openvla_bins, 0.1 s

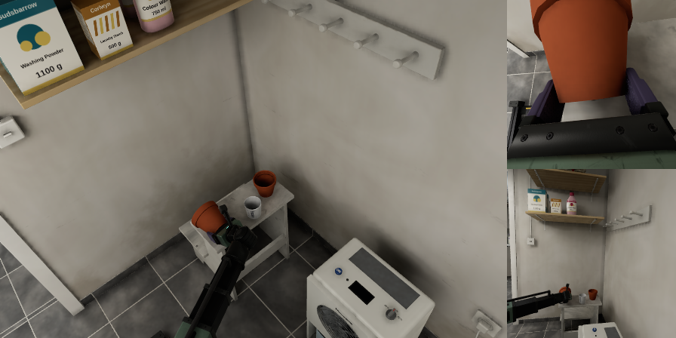R -128 228 1609, -54 -6 84, 71 -57 42, 81. Base. Camera 1878, -9 -67 -74

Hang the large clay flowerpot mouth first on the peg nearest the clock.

127 124 124 128 128 128 192 128 128 128
